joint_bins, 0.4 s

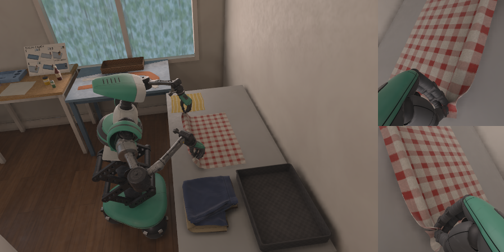R joints 78 78 -55 123 88 -75 6, 463 -248 85, -15 -11 -98, 78 60 -19, 0, tips 15 46 121, 20 58 125, 4 55 124, -13 51 122, -27 54 109. L joints 69 73 -45 124 84 -81 9, 457 233 82, -17 14 -98, -77 60 22, 0, tips 15 -43 123, 20 -56 125, 4 -56 125, -13 -50 122, -28 -52 109. Torso joints 150. Base. Camera 359 -1324 1173, 6 78 -62, 99 -13 -6

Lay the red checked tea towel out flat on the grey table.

120 131 123 133 121 133 130 0 128 128 128 128 128 128 128 128 128 128 128 128 128 128 128 120 131 123 133 122 134 130 0 128 128 128 128 128 128 128 128 128 128 128 128 128 128 128 128 128 128 128
